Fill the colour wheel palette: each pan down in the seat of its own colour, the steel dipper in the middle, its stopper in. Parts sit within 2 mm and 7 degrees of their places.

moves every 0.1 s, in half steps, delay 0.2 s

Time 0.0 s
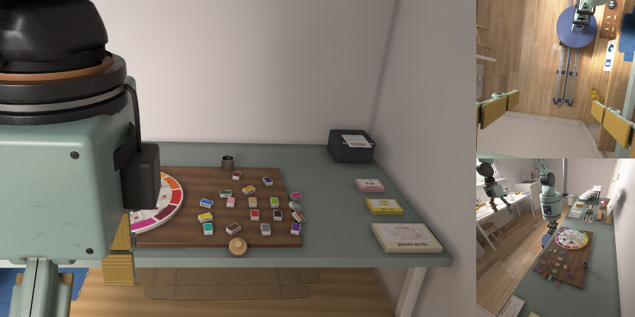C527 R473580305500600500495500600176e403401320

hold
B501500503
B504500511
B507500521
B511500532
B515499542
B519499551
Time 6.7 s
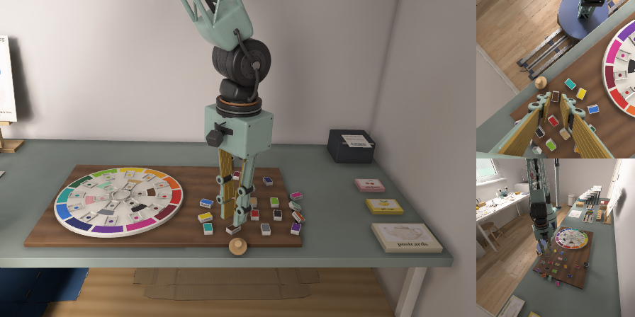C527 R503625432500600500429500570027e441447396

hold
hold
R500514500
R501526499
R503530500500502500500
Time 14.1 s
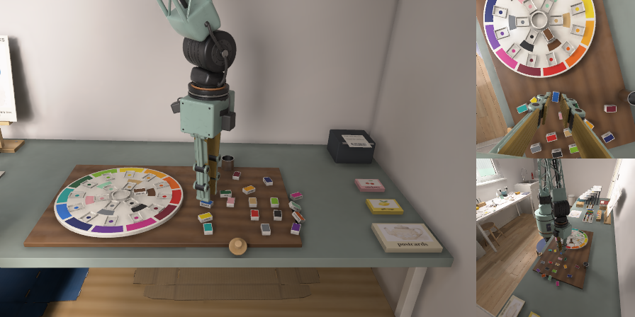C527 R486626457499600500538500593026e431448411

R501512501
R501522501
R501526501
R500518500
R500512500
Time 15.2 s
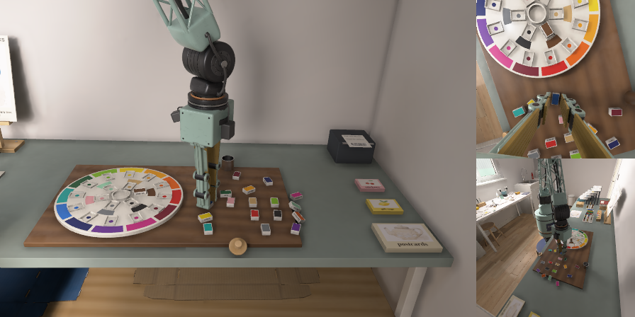C527 R487631457500600500537500593026e434451413

hold
hold
R500500500500500500494
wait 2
R500480500
R497460500500496500500
R479454495500484500500
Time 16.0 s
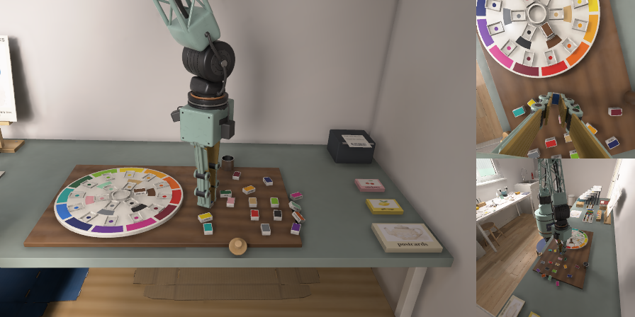C527 R487631457500600500537500593018e434451413

R461466494500474500500
R434478489500470500500
R413488484499470501500
R400496483499470501500
R397498483499470504500
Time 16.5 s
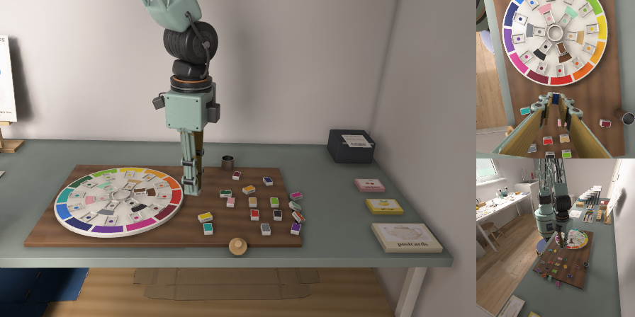C527 R476622456501600501519499598018e424443408

R396498484499470504500
R396500484499470504500
R397500483499470504500
R396500481500468506500
R396500481500468506500
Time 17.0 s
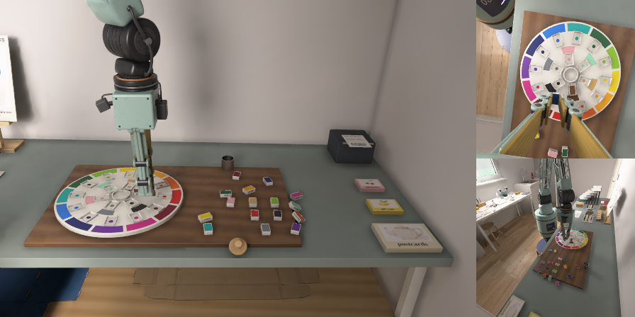C527 R450621452502600500493500600018e409435406

R397502483499470504500
R404504484497470506500
R414506486497470506500
R434510489500472506500
R449512493500476506500
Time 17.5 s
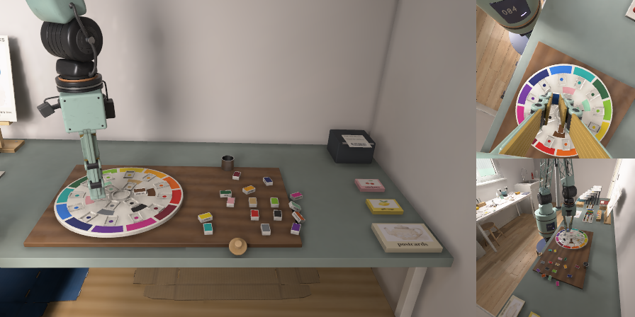C527 R423622447502600500464501593018e394430405

R468512495500482506500
R480510497499488504500
R492508497
hold
R500502500500500500500
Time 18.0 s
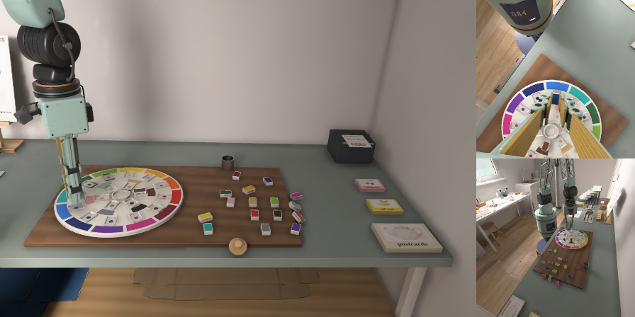C527 R410624445500600500446500584018e389430407

hold
hold
hold
R500504503
R500510503
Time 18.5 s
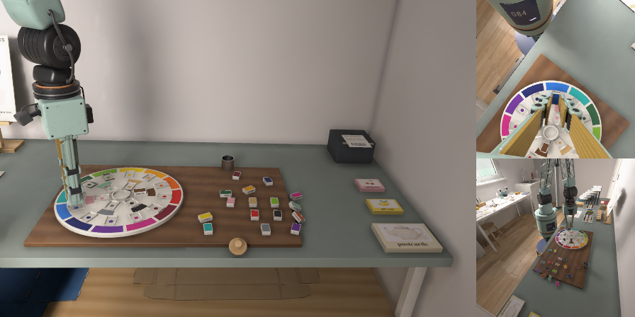C527 R410625445500600500446500584018e390430408

R501512501
R500512500
R500510500
R500508500
hold
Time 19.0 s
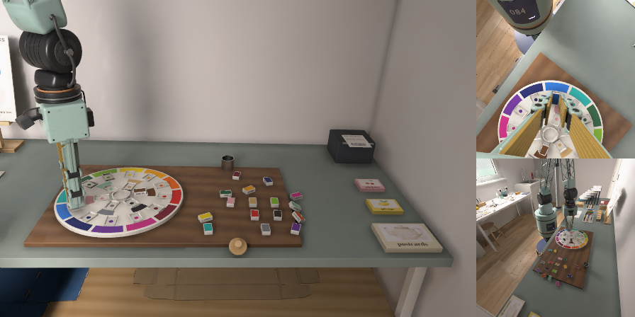C527 R410627445500600500446500584018e391432411

hold
hold
R500500500500500500510
R500500500501500499508
hold
hold
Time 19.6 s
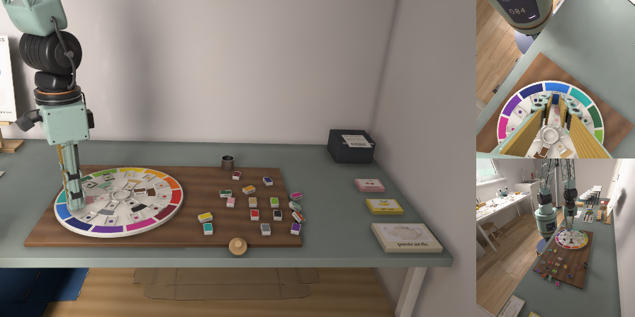C527 R410628445500600500446500584018e391432412

hold
hold
R500494500
R500482500500498500500
R511476503500492500500
R531478506499482501500
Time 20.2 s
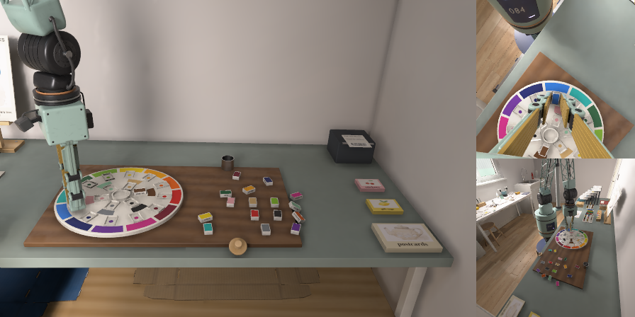C527 R410628445501600500446500584026e391432411

R556486509499476501500
R580490511500474500500
R599496516500474500500
R609498517499474499500
R610502519500476497500
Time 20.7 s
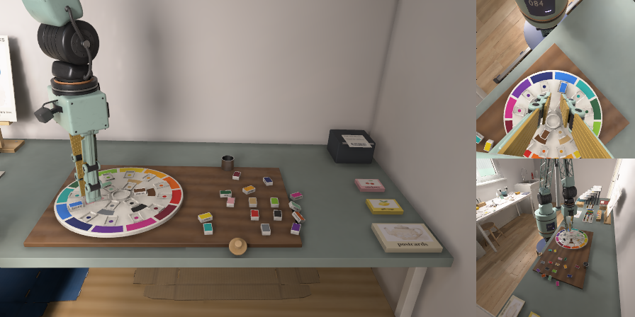C527 R419623446500600500434500575026e395431406

R609502517501476496500
R610502516500474494500
R609500517500474494500
R610500519500474494500
R609502517500474494500
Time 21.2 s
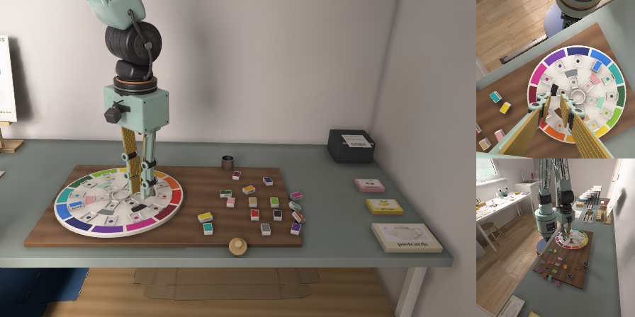C527 R450623452498600500416498555026e411436407

R609502517499474496500
R611502518500474494500
R606504517500474494500
R596506516501474496500
R580508514501476496500
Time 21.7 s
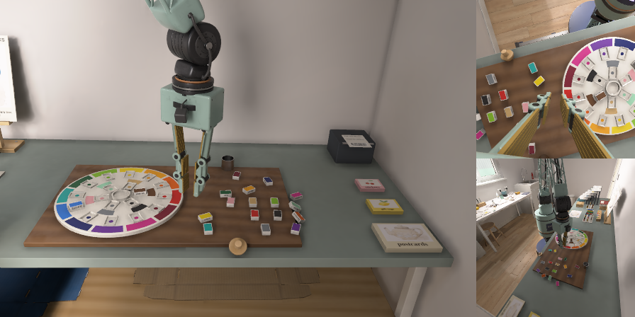C527 R480622456498600500405498533026e427445409

R562510510500478494500
R544512508500482494500
R527514505501488496500
R514510503501494496500
R504506501
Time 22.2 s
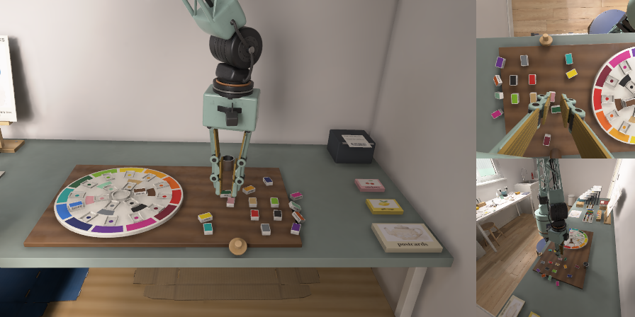C527 R499624459498600500401498513026e438453411

hold
hold
hold
R501512501
R500522500
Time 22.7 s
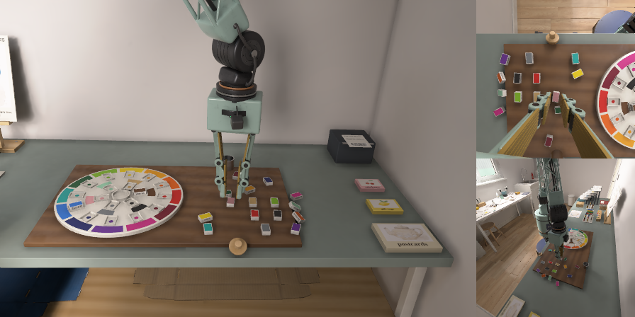C527 R502626460500600500400500509026e439454411

R499524501
R499518501
R501510501
R500506500
hold
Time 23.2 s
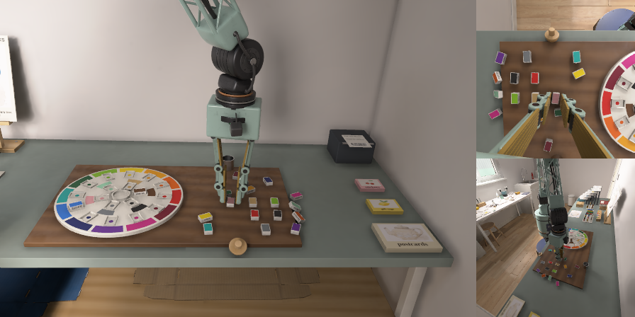C527 R502630460500600500400500509026e441456413

R500502500500498500488
hold
R500500500500500500500
hold
hold
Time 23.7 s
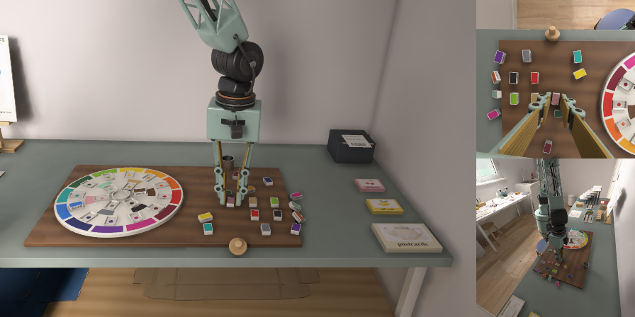C527 R502631460500600500400500508026e442456413

hold
R500500500500500500494
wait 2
R500478500500502500500
R497458500500506500500
R480454500500518500500
R458468499500530500500
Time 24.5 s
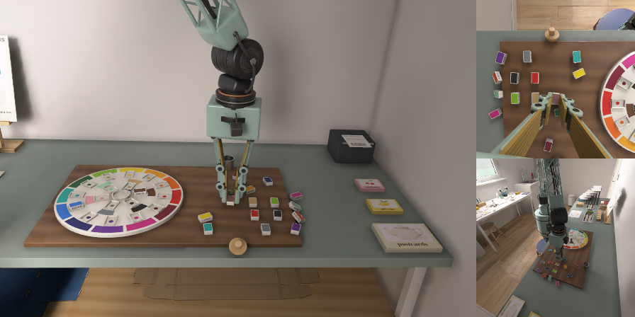C527 R502630460500600500400500509018e441455413

R429480496500536500500
R407486493499538501500
R397494494500538503500
R393498495499536504500
R391500494499536504500
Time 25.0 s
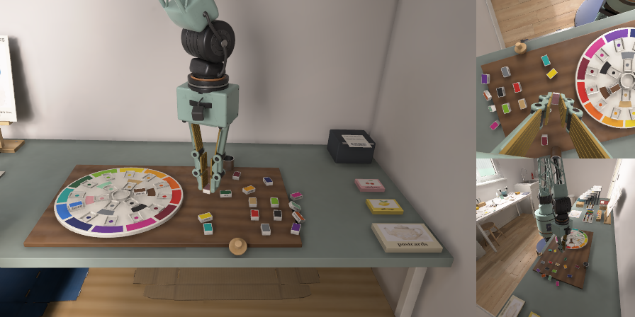C527 R485621459502600501408502539018e429446410

R391500494499538504500
R391500494500538506500
R391500494500536506500
R391502494500536506500
R393500495501538504500
